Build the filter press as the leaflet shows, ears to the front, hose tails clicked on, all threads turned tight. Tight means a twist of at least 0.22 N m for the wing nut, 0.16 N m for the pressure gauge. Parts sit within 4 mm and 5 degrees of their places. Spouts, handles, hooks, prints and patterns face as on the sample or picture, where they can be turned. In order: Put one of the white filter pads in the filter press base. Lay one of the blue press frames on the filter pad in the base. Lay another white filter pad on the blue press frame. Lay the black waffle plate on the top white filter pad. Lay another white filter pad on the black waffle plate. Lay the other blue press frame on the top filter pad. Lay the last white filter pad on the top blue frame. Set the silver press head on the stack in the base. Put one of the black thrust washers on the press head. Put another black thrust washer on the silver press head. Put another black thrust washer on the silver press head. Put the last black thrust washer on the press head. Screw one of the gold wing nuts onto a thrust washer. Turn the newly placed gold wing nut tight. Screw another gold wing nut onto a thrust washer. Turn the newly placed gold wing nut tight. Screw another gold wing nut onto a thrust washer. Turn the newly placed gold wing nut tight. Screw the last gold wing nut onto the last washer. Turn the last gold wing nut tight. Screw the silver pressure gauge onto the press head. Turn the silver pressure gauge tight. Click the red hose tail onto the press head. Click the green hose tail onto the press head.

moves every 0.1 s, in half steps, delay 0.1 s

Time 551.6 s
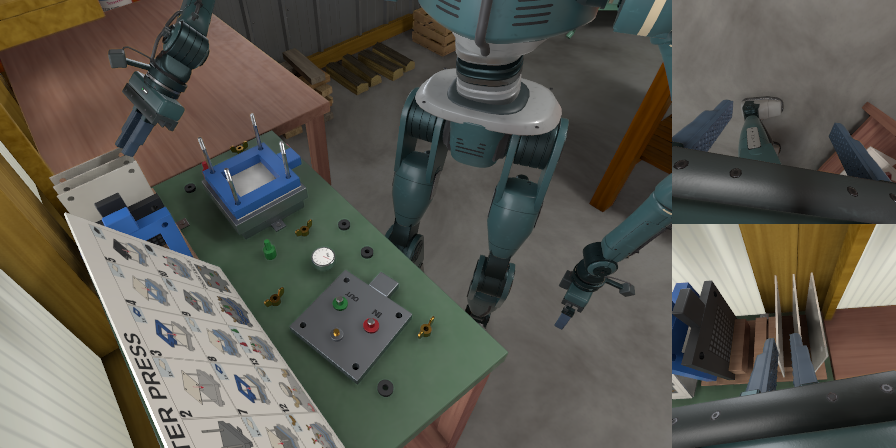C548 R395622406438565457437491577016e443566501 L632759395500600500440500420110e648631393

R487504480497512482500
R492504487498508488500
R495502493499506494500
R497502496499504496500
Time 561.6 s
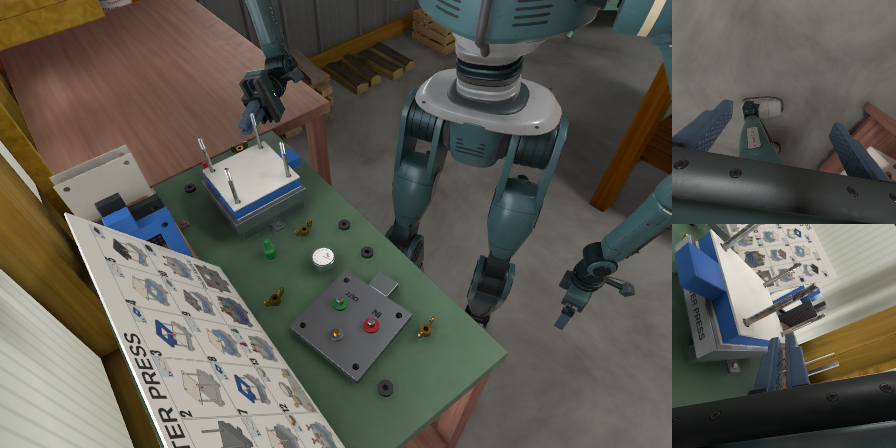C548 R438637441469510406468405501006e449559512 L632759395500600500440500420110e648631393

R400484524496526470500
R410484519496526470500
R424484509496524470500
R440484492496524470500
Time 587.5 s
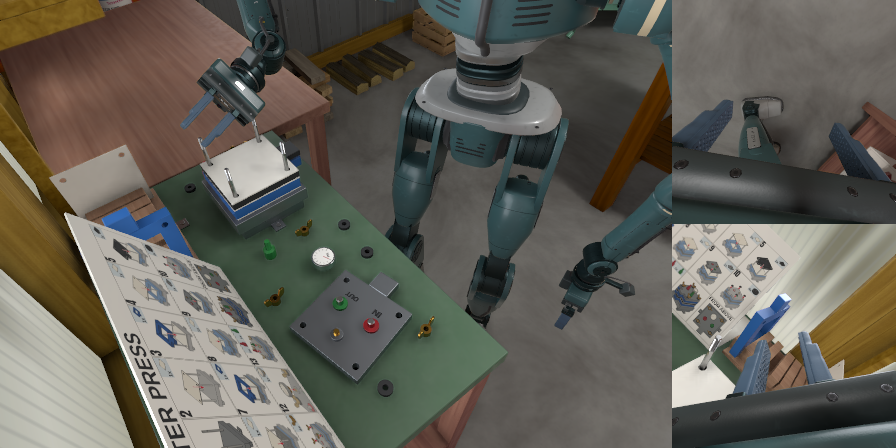C548 R427612400443523421435428526034e446563508 L632759395500600500440500420110e648631393

R414502450496524470500
R414502450496524470500
R422502450496524468500
R439502452496524468500
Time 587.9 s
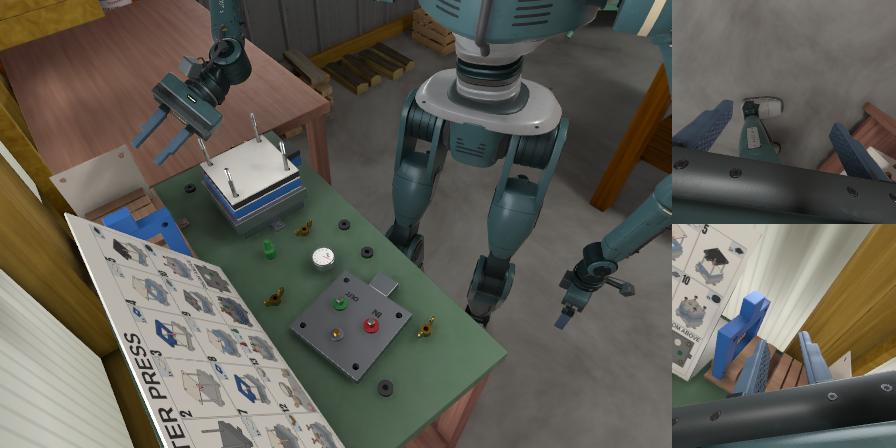C548 R410612389436534431427445540034e442569498 L632759395500600500440500420110e648631393

R460504459496526470500
R485504464498526470500
R503504467496524470500e488512445
R514502468496524470500
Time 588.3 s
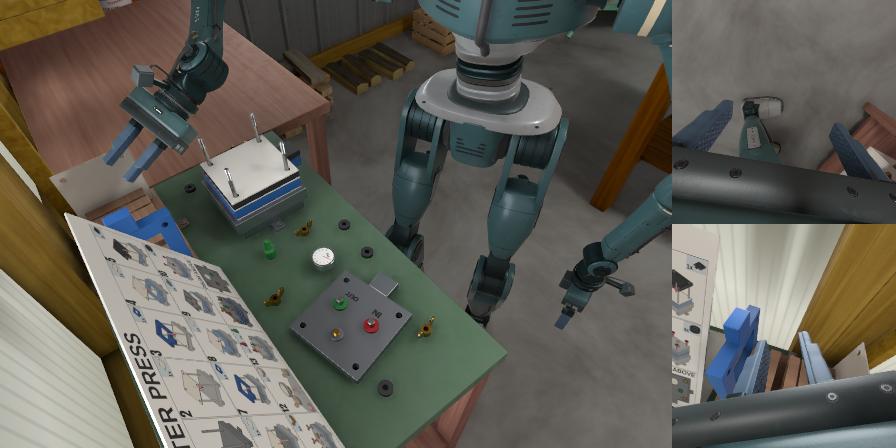C548 R405613381434546441425463555034e439573487 L632759395500600500440500420110e648631393

R516502471496524470500
R518502471496524470500
R520502471496524470500
R520502469496524470500
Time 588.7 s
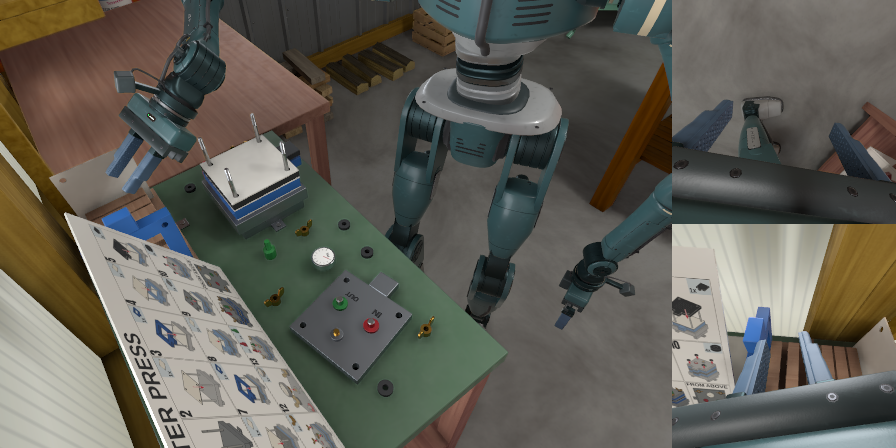C548 R409614375436559451430481569034e437575476 L632759395500600500440500420110e648631393

R518502471496522472500
R519502475497520476500
R515502480497516480500
R512500484498512484500
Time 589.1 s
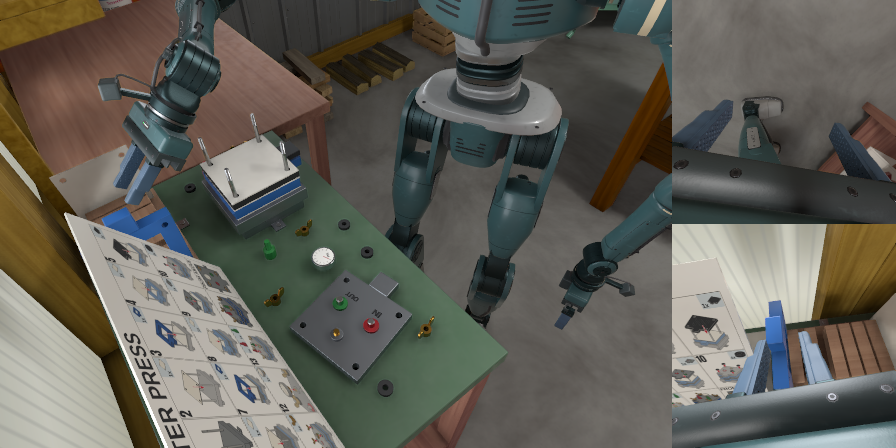C548 R413614370440569458439495579034e437577467 L632759395500600500440500420110e648631393

R507500489499508490500
R503500495499506496500
R502500498500502498500
hold
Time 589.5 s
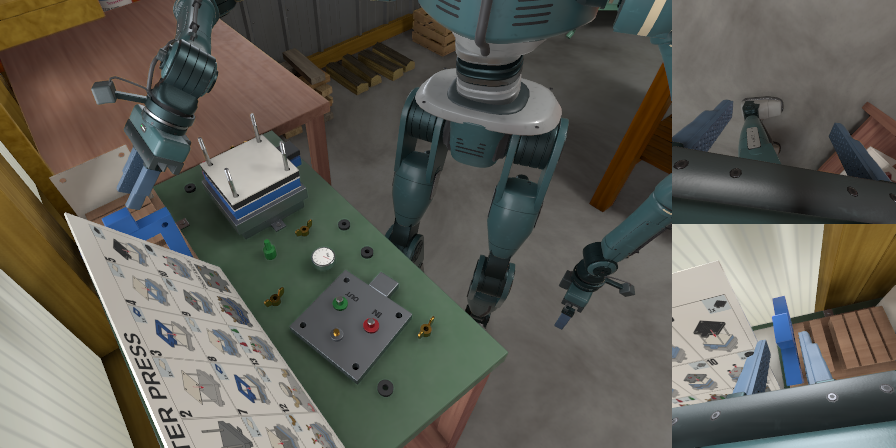C548 R414614368442571461443499582034e437577464 L632759395500600500440500420110e648631393

hold
R493508497
R487516492
R480526485
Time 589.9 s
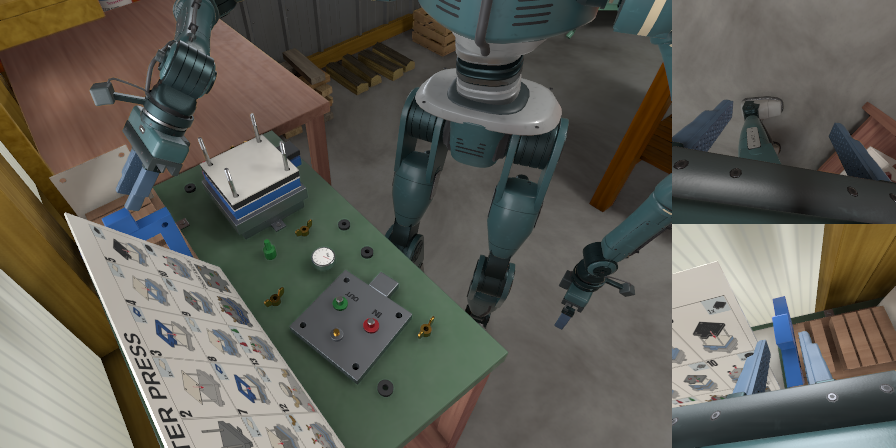C548 R412616367442571460443499582034e438577464 L632759395500600500440500420110e648631393

R477530483
R479530483
R482524486
R484518490
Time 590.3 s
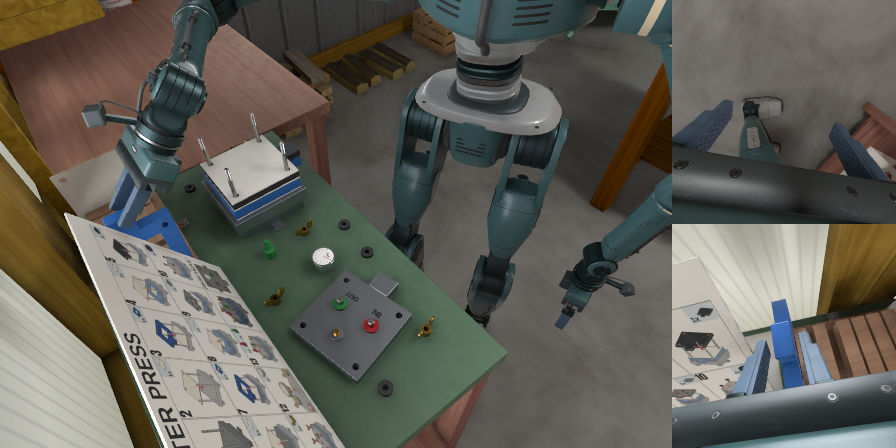C548 R408621364442571461443499582034e438580461 L632759395500600500440500420110e648631393

R489512491
R493508495
hold
hold
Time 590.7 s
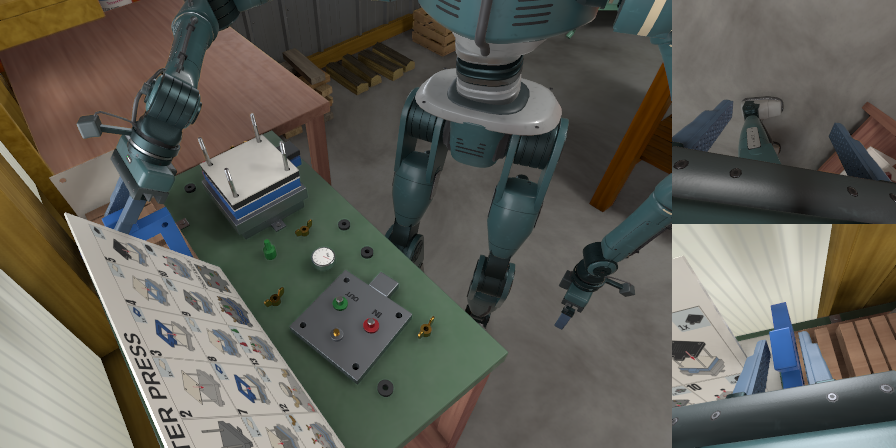C548 R406623363442571460442499582034e439580460 L632759395500600500440500420110e648631393

R500500500500500500466
hold
hold
hold
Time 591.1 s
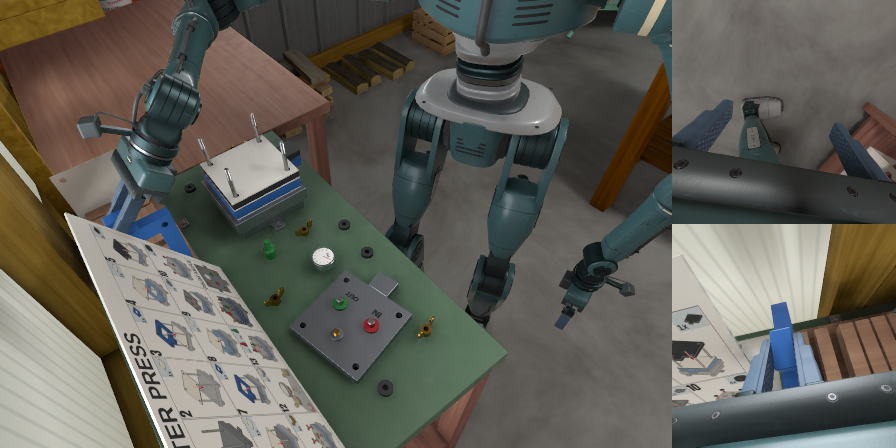C548 R406623363442571460442499582022e439580460 L632759395500600500440500420110e648631393

R500498500
R500492500500500500500
R500480500
R498462500
R500452500
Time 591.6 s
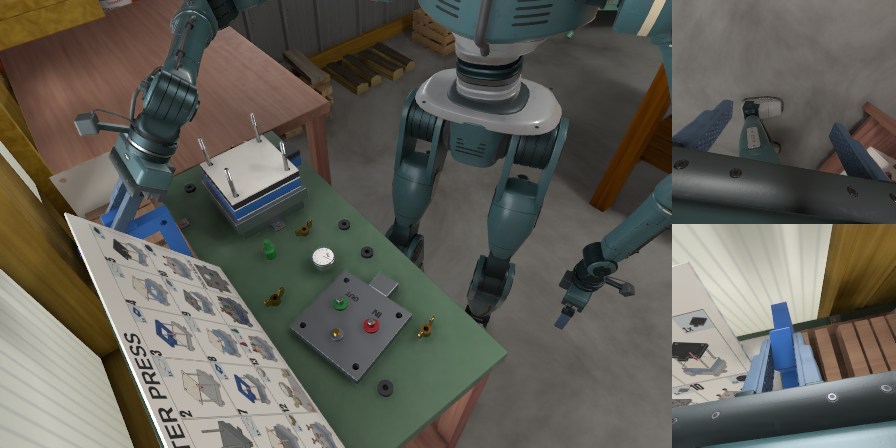C548 R406620363443572460442499582022e438579460 L632759395500600500440500420110e648631393

R500446502498498502500
R503448504499496506500
R503456510502490514500
R504468516503484524500
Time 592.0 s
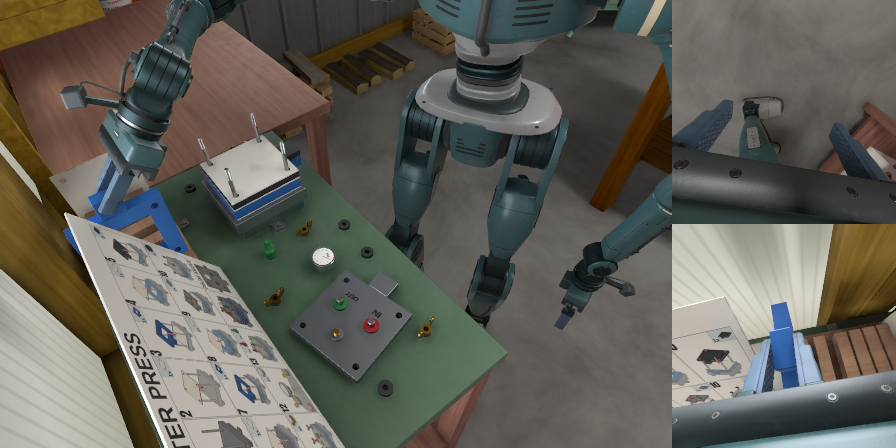C548 R407610363441569458439496579022e438576461 L632759395500600500440500420110e648631393

R505476520504480528500
R507478519504478530500
R509476519504478530500
R509478519504478532500
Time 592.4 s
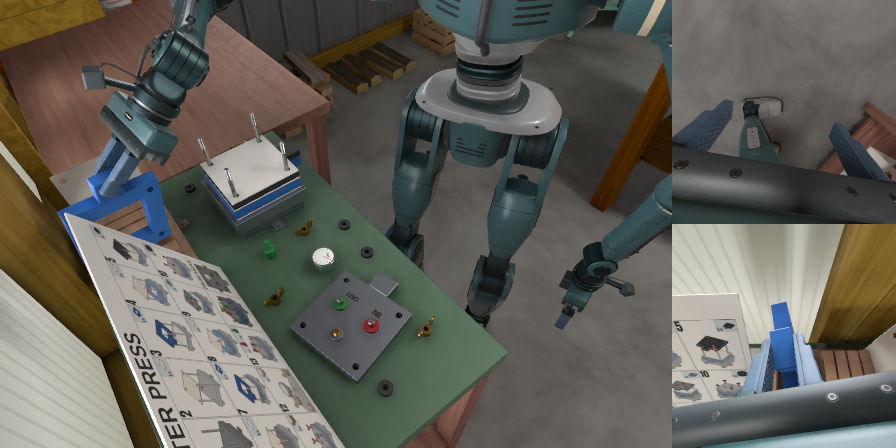C548 R408605367434557451431479569022e437575469 L632759395500600500440500420110e648631393

R509476519504478532500
R509478521506478531500
R509476521504478530500
R509476519504478532500
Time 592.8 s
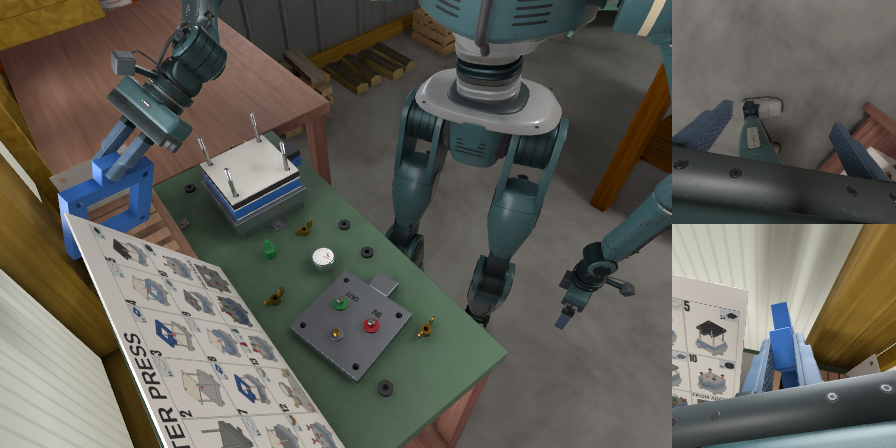C548 R409601371432544442427461556022e437573478 L632759395500600500440500420110e648631393

R509476519504478532500
R511480521504478532500
R516484528504478532500
R519490538504478532500
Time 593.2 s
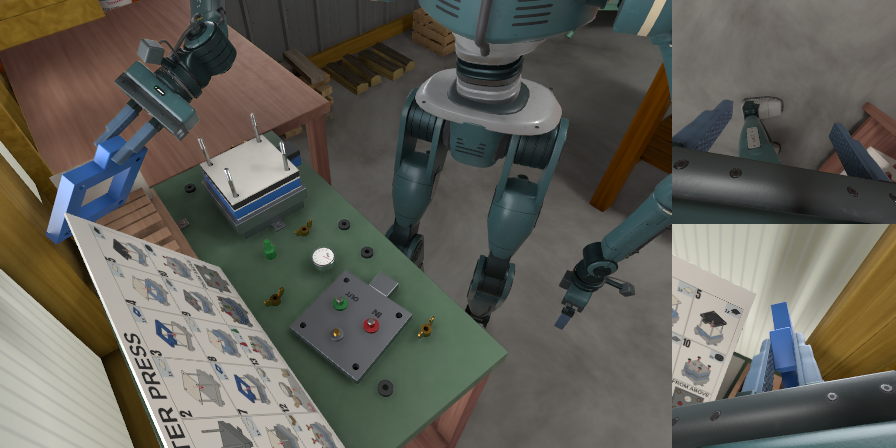C548 R412597376434531432430443542022e438571488 L632759395500600500440500420110e648631393

R525500549504478532500
R528508557505478534500
R531512560505478534500
R533512562504480532500
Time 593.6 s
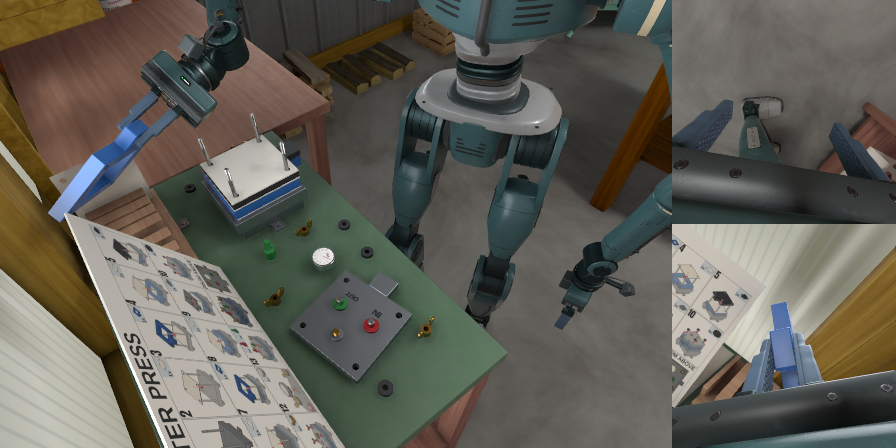C548 R418598387440519422439426529022e443566502 L632759395500600500440500420110e648631393

R535512564504480532500
R535514564504478532500e532472558
R533514564505478534500
R533512562505478534500
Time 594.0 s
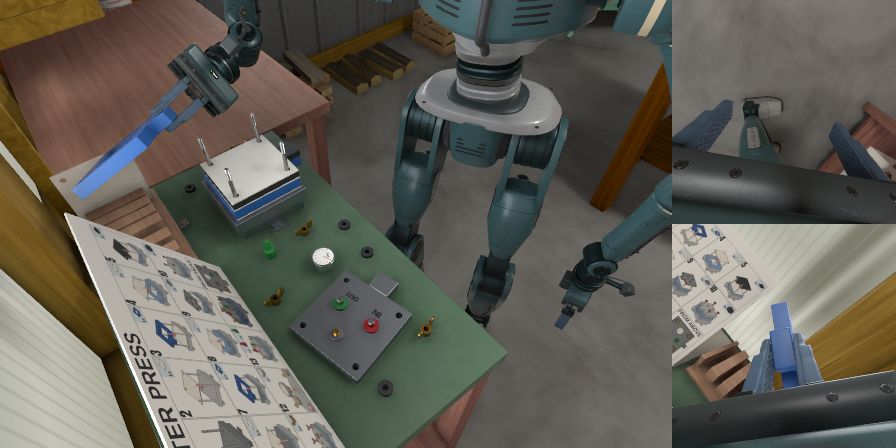C548 R425601401450509414454413517022e450560514 L632759395500600500440500420110e648631393

R535514564505478534500
R537516563505478534500
R541516561504478532500
R546518556504478532500
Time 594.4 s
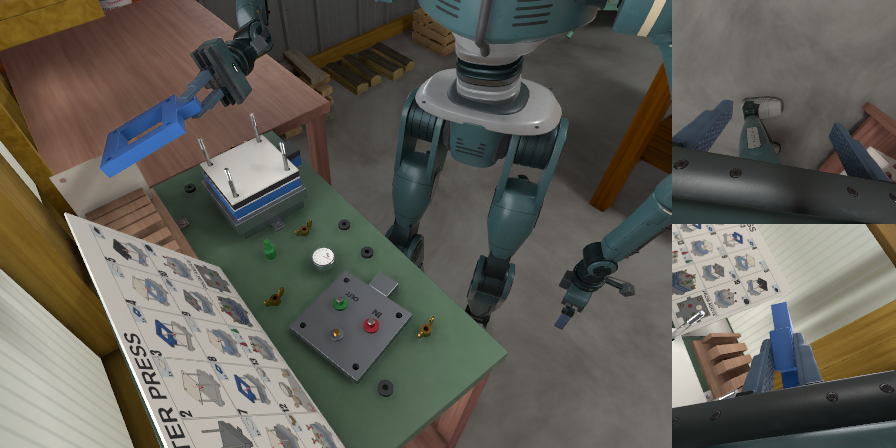C548 R434605414464504407472404507022e457553521 L632759395500600500440500420110e648631393

R559520546502482530500
R574526536502484526500
R588530526501484522500
R593532517503486520500
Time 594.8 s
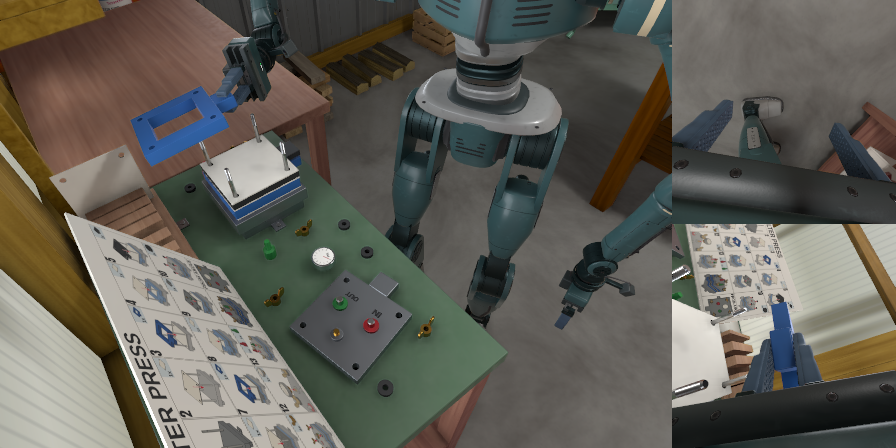C548 R449611423476501403488401502022e457550522 L632759395500600500440500420110e648631393

R589528512502490516500
R578524507500492514500
R559518504500492512500
R541514502499494508500
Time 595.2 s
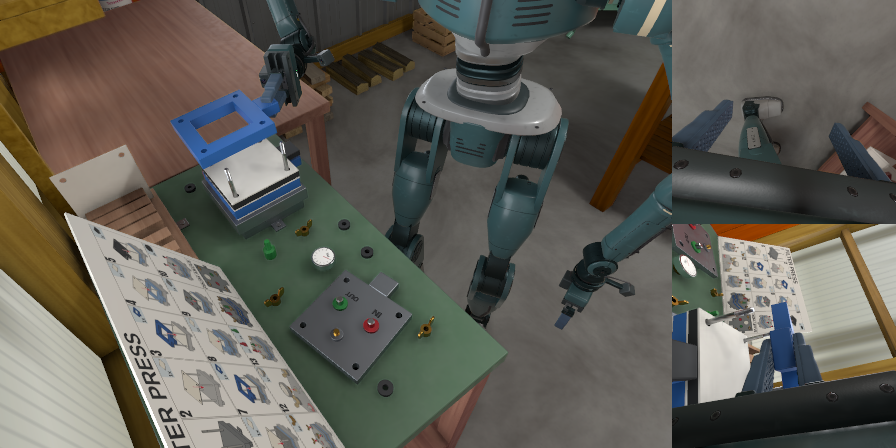C548 R465616425482501402498400500022e453555517 L632759395500600500440500420110e648631393

R525506503499496506500
R512502500
hold
hold
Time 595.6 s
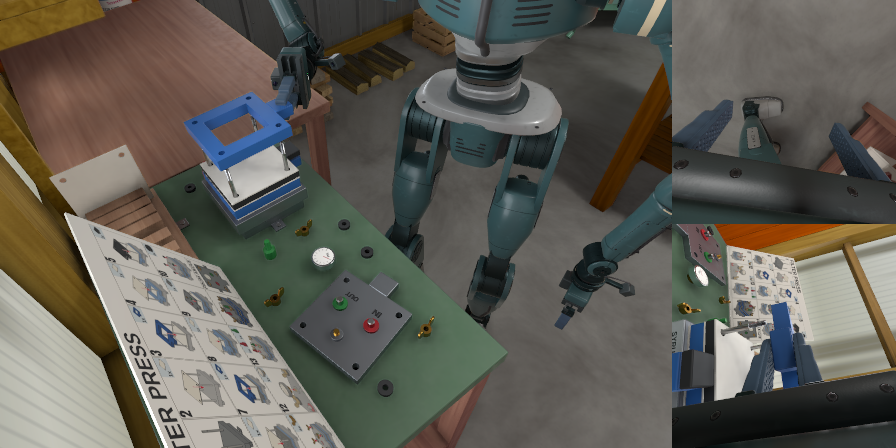C548 R468618425484501401500400499022e452557516 L632759395500600500440500420110e648631393

hold
R500500500496500503500
R500506500
R500512500496500503500
R500518500496502503500
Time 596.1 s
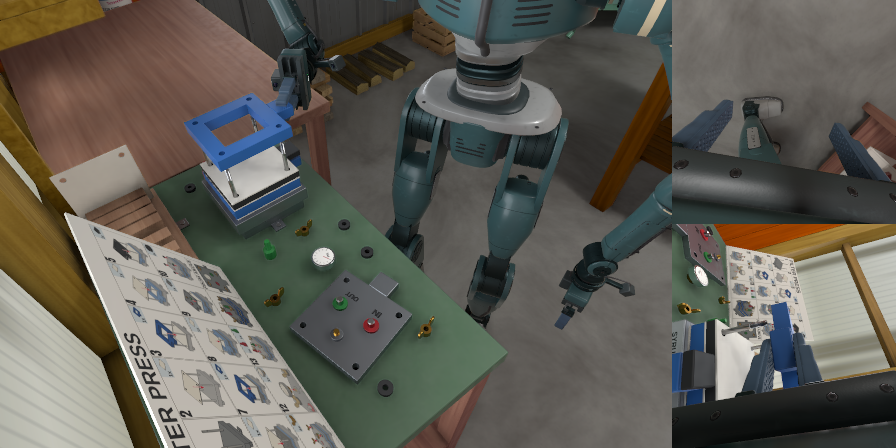C548 R468619425484499401500400501022e450559514 L632759395500600500440500420110e648631393

R500528500
R500536500500500500500
R500550500503498495500
R500554500503500493500
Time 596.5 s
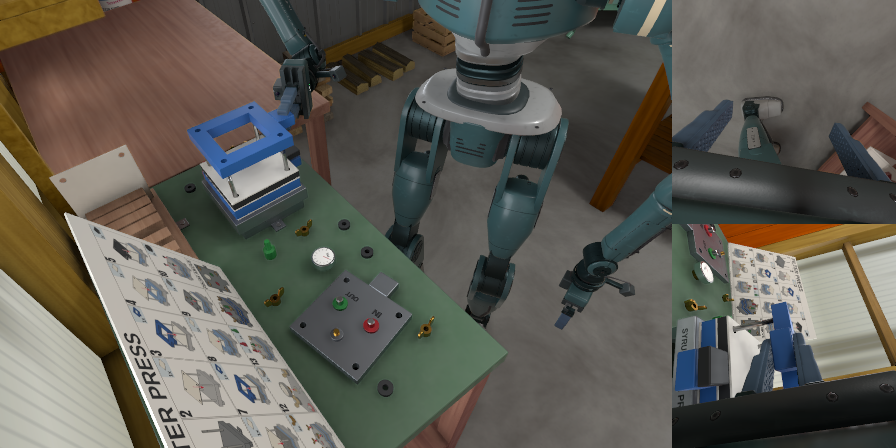C548 R468625425483499401500400501022e447565509 L632759395500600500440500420110e648631393

R500546500
R500530500
R500514500500500500500
R500506500
